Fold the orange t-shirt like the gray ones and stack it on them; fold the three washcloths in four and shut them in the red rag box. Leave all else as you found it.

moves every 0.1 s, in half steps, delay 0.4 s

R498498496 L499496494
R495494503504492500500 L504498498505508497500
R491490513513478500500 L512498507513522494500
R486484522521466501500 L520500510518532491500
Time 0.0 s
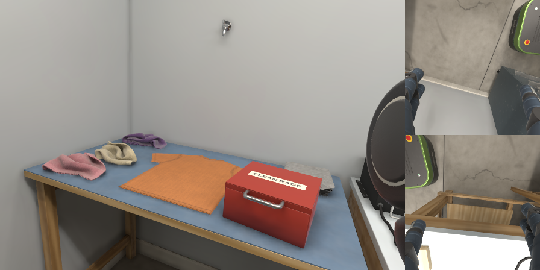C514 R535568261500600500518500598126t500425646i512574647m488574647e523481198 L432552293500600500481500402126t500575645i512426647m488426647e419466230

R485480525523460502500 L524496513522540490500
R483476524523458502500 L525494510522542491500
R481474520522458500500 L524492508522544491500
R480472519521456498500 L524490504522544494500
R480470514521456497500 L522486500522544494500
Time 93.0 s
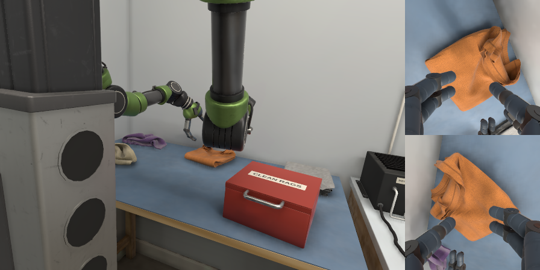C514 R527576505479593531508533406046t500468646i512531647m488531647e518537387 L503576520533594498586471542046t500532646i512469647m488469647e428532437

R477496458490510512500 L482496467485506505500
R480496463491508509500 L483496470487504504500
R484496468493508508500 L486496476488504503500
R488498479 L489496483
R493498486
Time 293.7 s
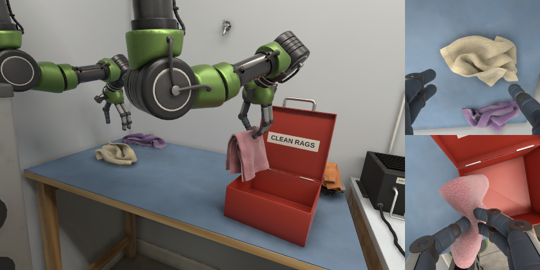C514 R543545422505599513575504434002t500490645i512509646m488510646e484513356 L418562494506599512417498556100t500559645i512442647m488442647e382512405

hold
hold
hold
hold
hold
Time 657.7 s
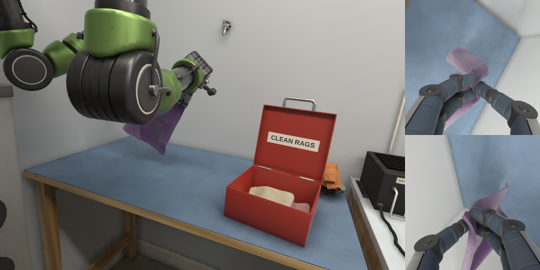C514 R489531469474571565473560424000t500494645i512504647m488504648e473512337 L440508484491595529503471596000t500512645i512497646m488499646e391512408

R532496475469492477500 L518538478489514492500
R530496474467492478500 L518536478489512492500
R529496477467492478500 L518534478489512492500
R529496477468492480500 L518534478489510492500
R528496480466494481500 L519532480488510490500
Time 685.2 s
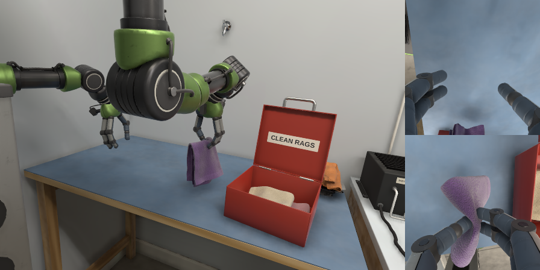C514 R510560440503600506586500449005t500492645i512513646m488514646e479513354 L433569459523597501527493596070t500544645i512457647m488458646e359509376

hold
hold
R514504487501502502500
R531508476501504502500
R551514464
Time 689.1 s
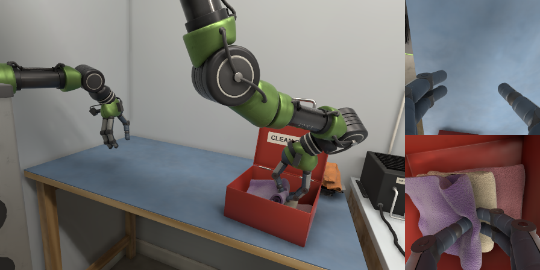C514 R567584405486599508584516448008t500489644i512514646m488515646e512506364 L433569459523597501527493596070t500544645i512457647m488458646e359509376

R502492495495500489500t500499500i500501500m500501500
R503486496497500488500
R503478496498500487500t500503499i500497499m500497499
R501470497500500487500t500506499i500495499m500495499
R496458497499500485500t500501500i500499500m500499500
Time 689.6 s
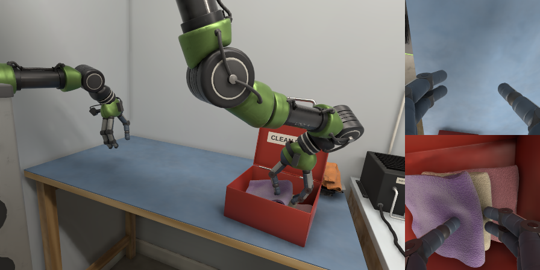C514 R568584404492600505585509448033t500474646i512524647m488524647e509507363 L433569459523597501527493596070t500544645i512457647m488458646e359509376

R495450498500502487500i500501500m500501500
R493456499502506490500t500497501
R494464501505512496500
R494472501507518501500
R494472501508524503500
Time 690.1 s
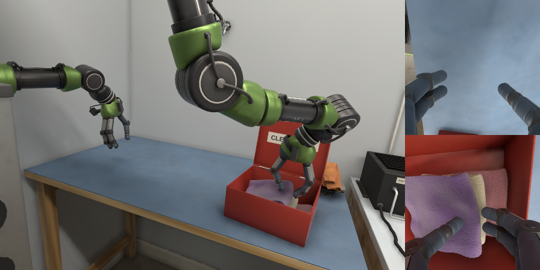C514 R568577404501600504585501448027t500478645i512521646m488521646e503509361 L433569459523597501527493596070t500544645i512457647m488458646e359509376

R494472501511528504500
R492468502511530504500
R491464500513532505500
R489462501513534505500
R487460502513536505500
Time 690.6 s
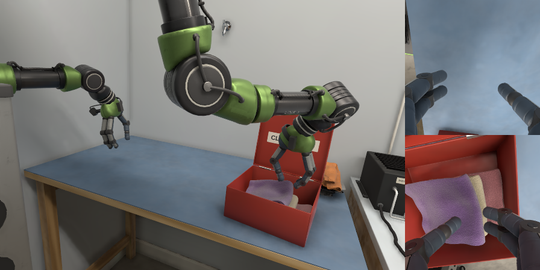C514 R567571404503600508578503438030t500476646i512522646m488523646e499511359 L433569459523597501527493596070t500544645i512457647m488458646e359509376

R488456503515536504500
R488454503515536504500
R491452504515538504500
R489452505514538506500
R490450507514538506500
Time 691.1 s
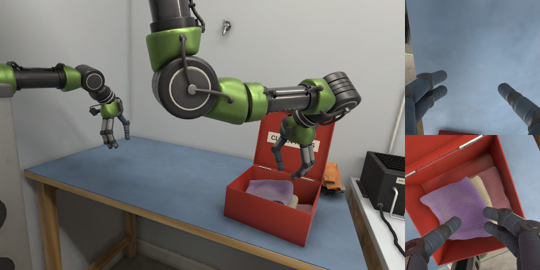C514 R566564405502599516561511422030t500476646i512523646m488523646e493512356 L433569459523597501527493596070t500544645i512457647m488458646e359509376

R491450509513536505500
R492450511515534504500
R492452511513532505500
R494454510513532505500
R494456510512530503500
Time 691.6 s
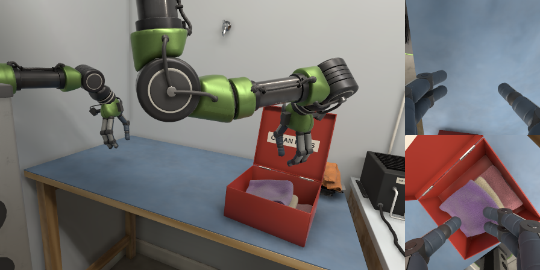C514 R564554407504597525538521410030t500476646i512523646m488523646e486513354 L433569459523597501527493596070t500544645i512457647m488458646e359510376

R494460510511528504500
R494462510510524502500
R493466508508520503500
R495476504507514501500
hold
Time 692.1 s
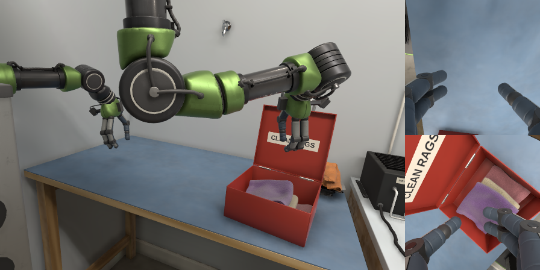C514 R563545409508595532518530406030t500476646i512523646m488523646e480513352 L433569459523597501527493596070t500544645i512457647m488458646e359510376

hold
hold
hold
R501488502502506499500t500495500i500505500m500505500
R500476504503512501500
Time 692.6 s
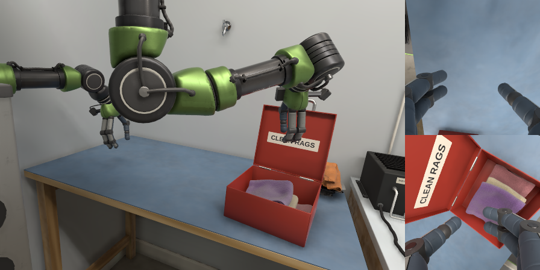C514 R563541411510593535508534406030t500476646i512523646m488523646e478513352 L433569459523597501527493596070t500544645i512457647m488458646e359510376

R502464508505516502500m500505500
R503458510508520503500
R506452513510522502500i500501500
R506450517511526504500
R508448521511528504500
R509446522511530504500
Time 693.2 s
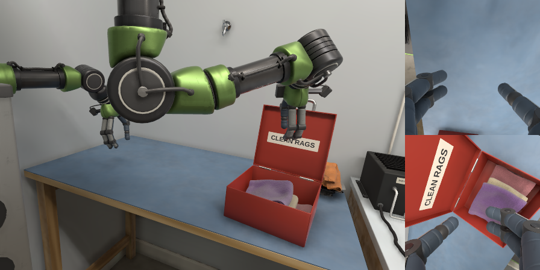C514 R563537412512593536502536407039t500471646i512527646m488527646e477513351 L433569459523597501527493596070t500544645i512457647m488458646e359510376

R510446526511528504500
R514444529512528503500
R516444532510526502500
R519446535510524502500
R520448541510522502500
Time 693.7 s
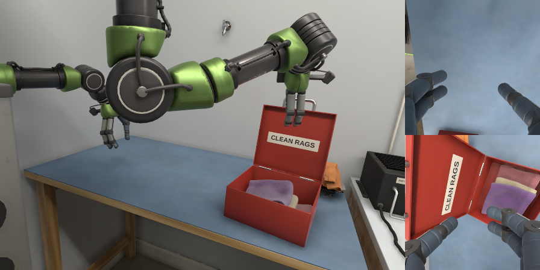C514 R565528416516591539484542410040t500471646i512528646m488528646e477513351 L433569459523597501527493596070t500544645i512457647m488458646e359510376

R523452542510522502500
R524458544508520503500
R524464544508518503500
R523468542505514502500
R523474542504512500500
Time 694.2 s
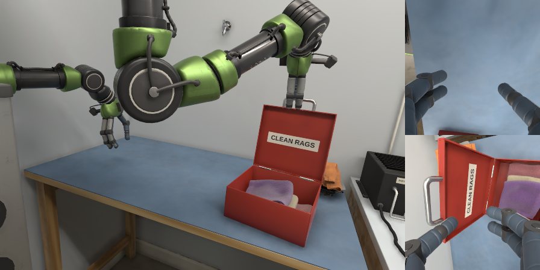C514 R569517423521588542468547418040t500471646i512528646m488528646e481513353 L433569459523597501527493596070t500544645i512457647m488458646e359510376

R524478540504510500500
R523480538504508500500
R521484534503506501500
R518488532503506501500
R512492521
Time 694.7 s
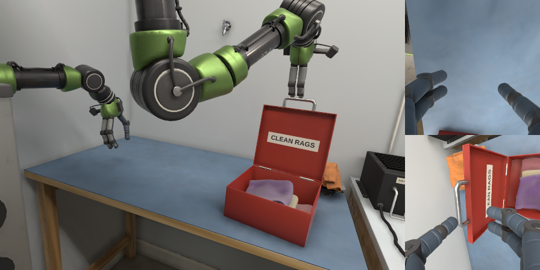C514 R574511432525587543459550424040t500471646i512528646m488528646e488512358 L433569459523597501527493596070t500544645i512457647m488458646e359510376

hold
hold
hold
hold
hold
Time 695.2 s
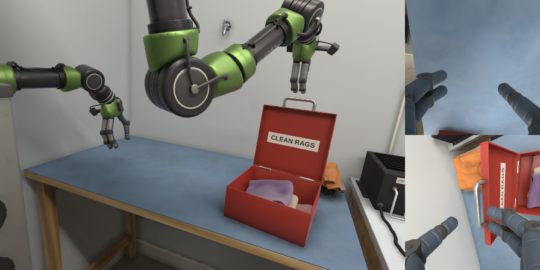C514 R579508439526586544455551426040t500471646i512528646m488528646e493512361 L433569459523597501527493596070t500544645i512457647m488458646e359509376

hold
R496498497
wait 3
R501506502
R503514505
R505522511
R507528514
R511532517
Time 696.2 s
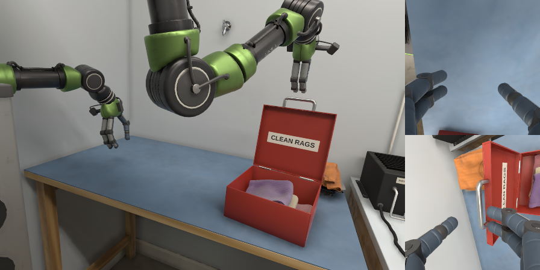C514 R579508439526586544455551427040t500471646i512528646m488528646e492512361 L433569459523597501527493596070t500544645i512457647m488458646e359509376

R511534517
R511534517
R509534518
R508530516
R506524513
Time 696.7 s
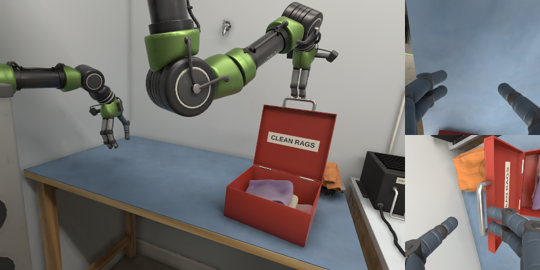C514 R581514442526586544455551427040t500471646i512528646m488528646e493512362 L433569459523597501527493596070t500544645i512457647m488458646e359509376

R503516507
hold
hold
hold
hold
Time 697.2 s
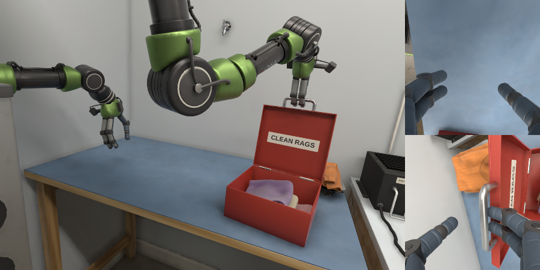C514 R582520445526586544455551426040t500471646i512528646m488528646e493511362 L433569459523597501527493596070t500544645i512457647m488458646e359509376

Rt500506500i500496500m500495500
hold
R498500496i500496500
R496502495t500506500i500496500m500495500
Rt500506500i500496500m500496500
R496502495t500506500i500496500m500496500
R496502495t500506500i500496500m500496500
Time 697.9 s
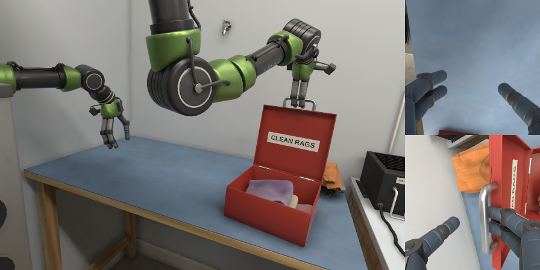C514 R582521445526586544455551427032t500476646i512525646m488524646e493511362 L433569459523597501527493596070t500544645i512457647m488458646e359509376

R497502493t500506500i500496500m500496500
R497502493t500506500i500496500m500496500
R495502494t500506499i500496500m500496500
R496502495t500506499i500496500m500496500
R496502495t500505500i500496500m500496500
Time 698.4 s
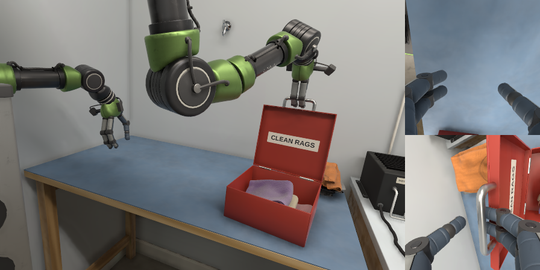C514 R582521445526586544455551427018t500484646i512519646m488519646e492512362 L433569459523597501527493596070t500544645i512457647m488458646e359509376

R496502495t500504500i500496500m500495500
R496502495t500503500i500496500m500495500
R496502495t500502500i500496500m500495500
Ri500496500m500495500
Ri500496500m500495500
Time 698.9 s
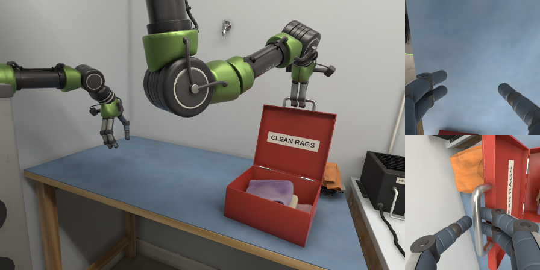C514 R582522444526586544455551427004t500492645i512514646m488513646e491512361 L433569459523597501527493596070t500544645i512457647m488458646e359509376

Ri500496500m500496500
Ri500495500m500497500
Rt500503499i500499499m500498499
Rt500509496i500494497m500493497
Rt500516492i500489495m500488494
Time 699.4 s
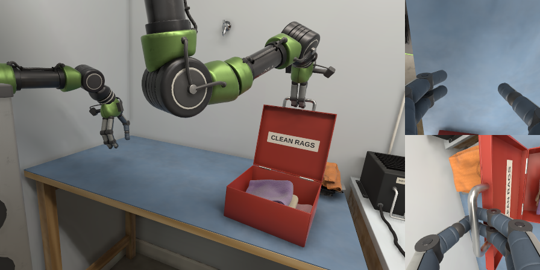C514 R581523443526586544455551427000t500495645i512508646m488506647e491512361 L433569459523597501527493596070t500544645i512457647m488458646e359509376

Rt500515492i500489495m500488494
R497498495t500508496i500495498m500493497
R494496492t500507497m500494498
R491496486t500514492i500491495m500489494
R487494482t500518489i500487493m500485492
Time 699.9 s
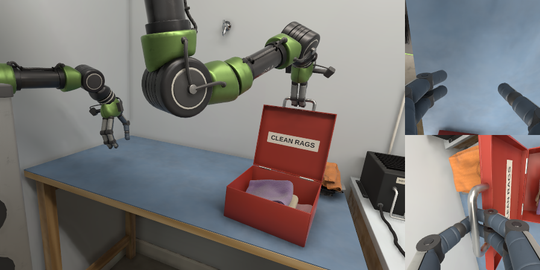C514 R581523443526586544455551427000t500498644i512504645m488503646e491512361 L433569459523597501527493596070t500544645i512457647m488458646e359509376

R483494475502500499500
R481494469
R478494464503500496500i500488494
R475494459t500516491
R471496454
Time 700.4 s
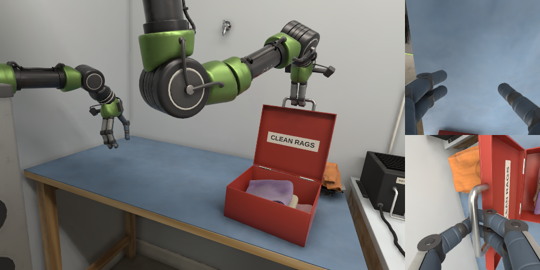C514 R580522441526586544455551427000t500500643i512504645m488503645e489512359 L433569459523597501527493596070t500544645i512457647m488458646e359509376

R468498449502500499500
R466500443504500498500
R462502441504500498500
R460506437504500498500
R460508435504500498500
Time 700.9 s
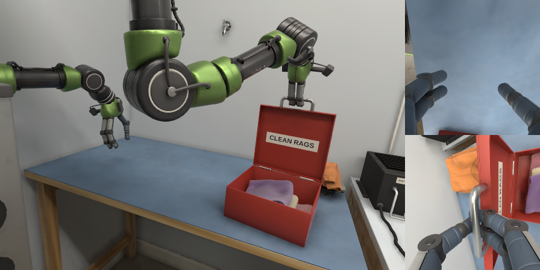C514 R575522433527585545456553427000t500500643i512504645m488503645e482513354 L433569459523597501527493596070t500544645i512457647m488458646e359509376

R459514433504500498500
R458518432504500498500
R455522431504500498500
R454526429504500498500
R455530431503500496500
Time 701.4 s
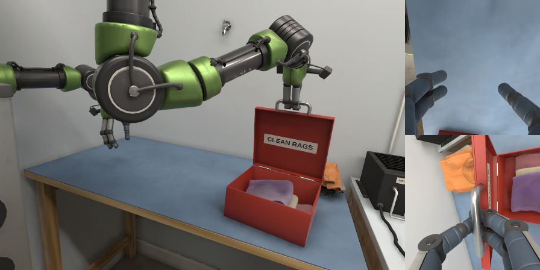C514 R568524421528583547457555429000t500500643i512504645m488503646e469513348 L433569459523597501527493596070t500544645i512457647m488458646e359510376

R457536430503500496500
R458540432505500497500
R459546433
R460550437504500498500
R462554441504500498500
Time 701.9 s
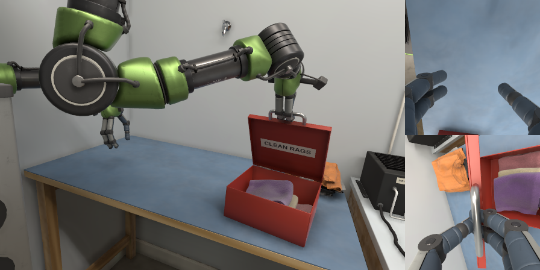C514 R560530408530582549458558430000t500500643i512504645m488503646e454510345 L433569459523597501527493596070t500544645i512457647m488458646e359510376

R464556444503500496500
R466560448504500498500
R470560452504500498500
R472562456504500498500
R474562461
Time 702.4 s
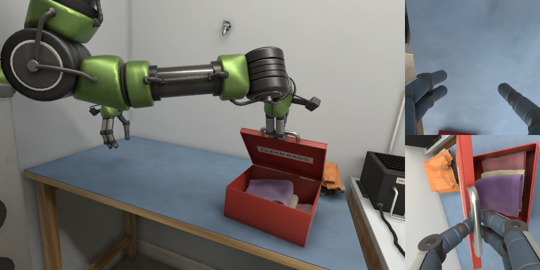C514 R553541396531579552459561432000t500500643i512504645m488503646e442506349 L433569459523597501527493596070t500544645i512457647m488458646e359509376

R476562465504500498500
R481560469
R482558473502500499500
R484554477502500499500
R485552478
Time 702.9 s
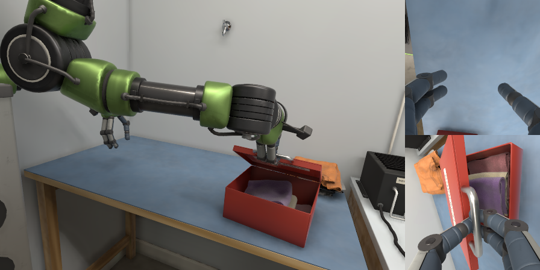C514 R548553389533577554460563434000t500500643i512504645m488503646e438505356 L433569459523597501527493596070t500544645i512457647m488458646e359509376

R487546482502498499500
R490542485t500516490
R491534486
R493528490
R494520492500500500500
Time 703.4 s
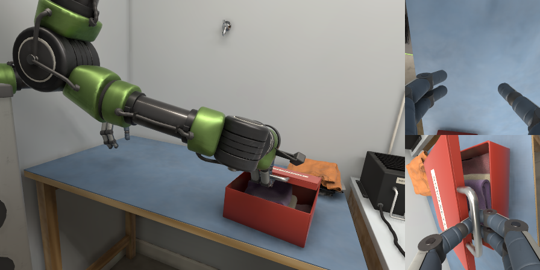C514 R546565385534576555460565435000t500500643i512504645m488503646e440505360 L433569459523597501527493596070t500544645i512457647m488458646e359509376

R494514492
hold
hold
hold
hold
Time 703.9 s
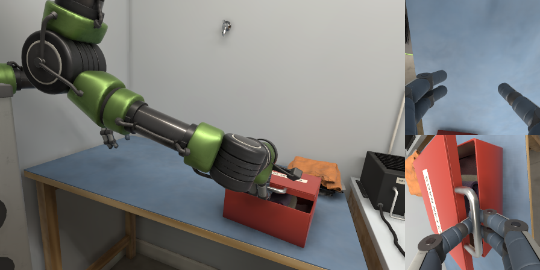C514 R545570384534576556461566435000t500500643i512504645m488503646e442506361 L433569459523597501527493596070t500544645i512457647m488458646e359509376

R496502495
R496504495
R495508494
R495514494
R495518494502498499500
R494522492
R494524492
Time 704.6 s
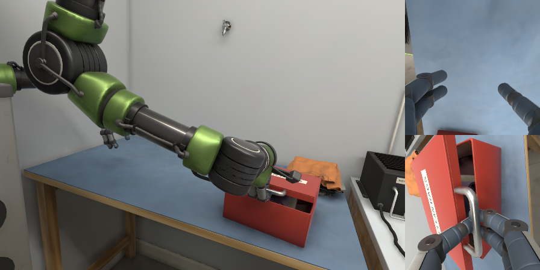C514 R545571383535576556461566435000t500500643i512504645m488503646e442506361 L433569459523597501527493596070t500544645i512457647m488458646e359509376

R495524494503500501500
R495522494
R495520494
R495516494
R496512495
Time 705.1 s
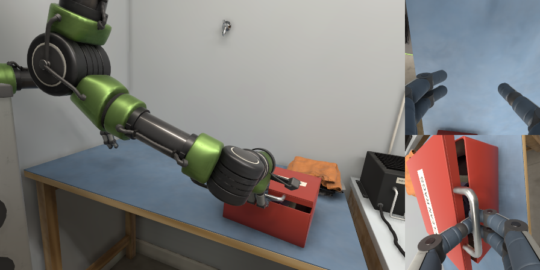C514 R545575383535575557461566436000t500500644i512504645m488503646e444507361 L433569459523597501527493596070t500544645i512457647m488458646e359509376

hold
hold
R496502495
hold
hold
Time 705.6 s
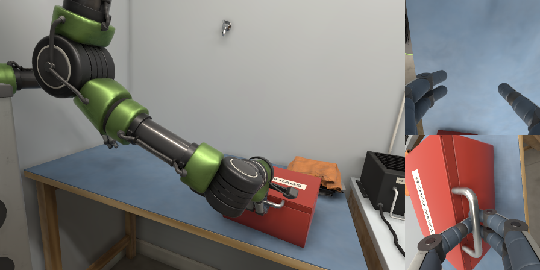C514 R544579383535574557461567437000t500499644i512504645m488503646e446507361 L433569460523597501527493596070t500544645i512457647m488458646e359509376

R496504497t500511493i500492496m500490495
R496504495t500501499i500499500m500498499
Rt500492502i500507502m500506501
Rt500484502i500516502m500515501
Rt500480501i500522501m500517500
Rt500480500i500518500m500520500
Ri500511500
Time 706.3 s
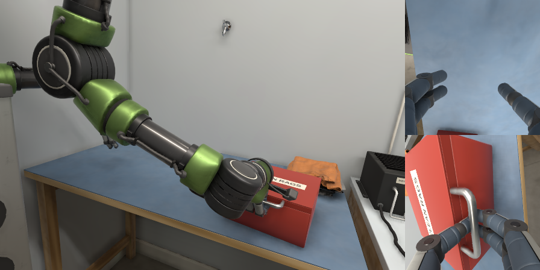C514 R544579382535574557461567437000t500496644i512504645m488504646e446507361 L433569459523597501527493596070t500544645i512457647m488458646e359510376

Rt500486501
Rt500486502
Rt500485502
Rt500484503
Rt500484503
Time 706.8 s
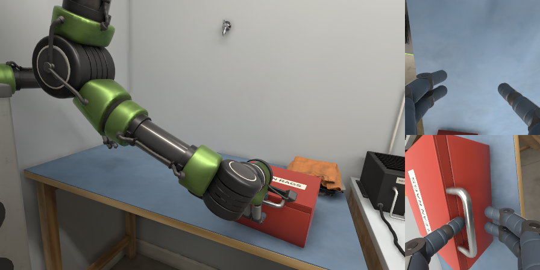C514 R543580382535574557461567437029t500480643i512526647m488526646e446507362 L433569459523597501527493596070t500544645i512457647m488458646e359510376

R504502503t500485503
R501502502t500486502
R500502500t500487502
R500502500
R500502500
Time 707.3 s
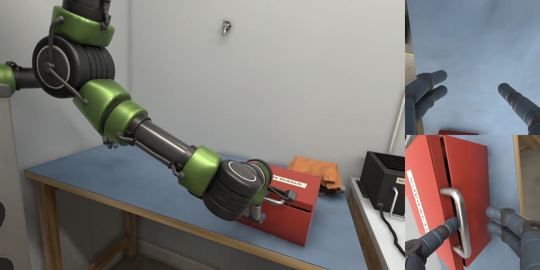C514 R543580382535574557461567437037t500473645i512526647m488527646e446507362 L433569459523597501527493596070t500544645i512457647m488458646e359510376

R500502500t500490501
R500502500t500491501
R500504500t500492501
Rt500493501
R500504500t500494501
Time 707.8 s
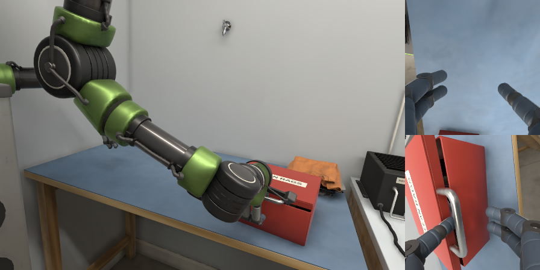C514 R543580381535574557461567437041t500469646i512526647m488527646e446507362 L433569459523597501527493596070t500544645i512457647m488458646e359510376

R499502498t500495501
R499502498t500496501
Rt500497501
R499502498t500499500
hold
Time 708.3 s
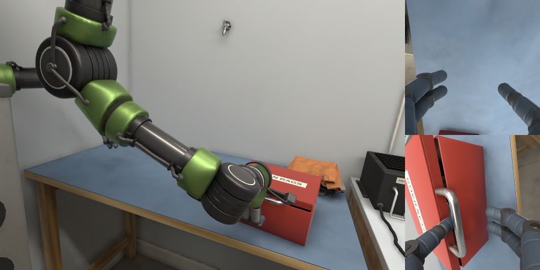C514 R543581381535574557461567437042t500468646i512526647m488527646e447508363 L433569459523597501527493596070t500544645i512457647m488458646e359510376

Rt500501500
Rt500502500
Rt500503500
Rt500504499
hold
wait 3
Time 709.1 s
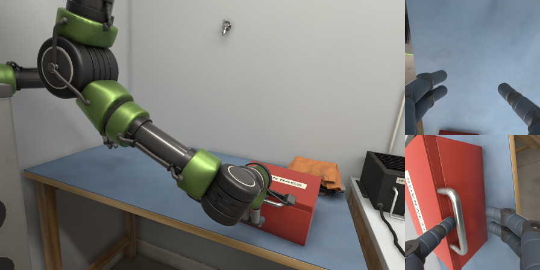C514 R543581380534574557461567437040t500470646i512526647m488527646e447508363 L433569459523597501527493596070t500544645i512457647m488458646e359510376

R502500499
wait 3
R495490494
R490480485
R484470477
R482464471
R481460469
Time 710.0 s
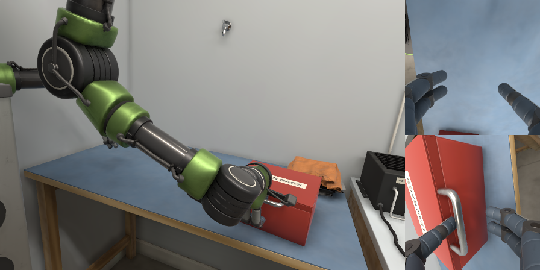C514 R543581380534575557461567436038t500471645i512526647m488527646e447508363 L433569459523597501527493596070t500544645i512457647m488458646e359510376

R482456468
R490448469
R498442472
R507436474
R516432474
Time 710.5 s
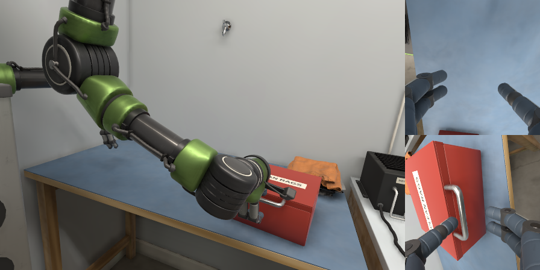C514 R540574375535574557461567437038t500471645i512526647m488527646e446506369 L433569459523597501527493596070t500544645i512457647m488458646e359510376

R522430476
R525430479
R526430485
R527432487
R527434491
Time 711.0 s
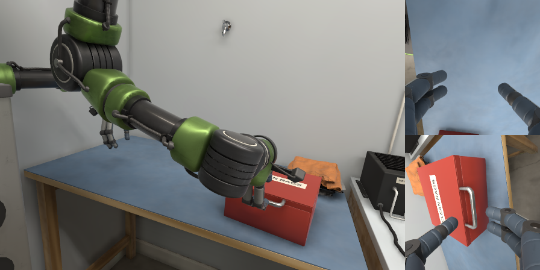C514 R541561370534575557461567436038t500471645i512526647m488527646e447506372 L433569459523597501527493596070t500544645i512457647m488458646e359510376

R525438492
R524444495
R522448496
R521454498
R520460499
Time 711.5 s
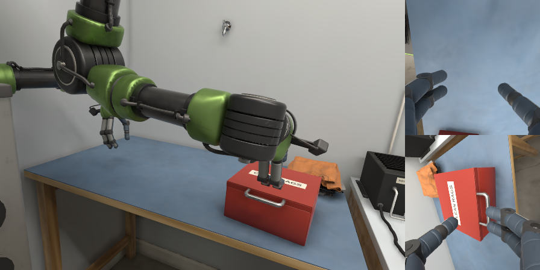C514 R547548368534575557461566436038t500471645i512526647m488527646e448507370 L433569459523597501527493596070t500544645i512457647m488458646e359510376

R513472500
hold
hold
hold
hold
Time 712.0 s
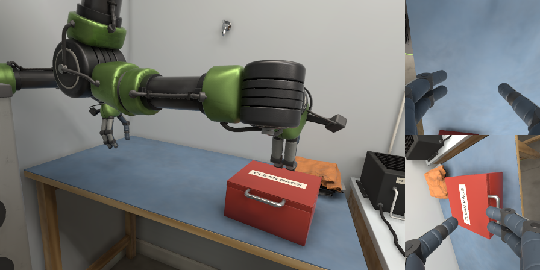C514 R551539367534575557461567436038t500471645i512526647m488527646e450508367 L433569459523597501527493596070t500544645i512457647m488458646e359510376

hold
hold
hold
hold
hold
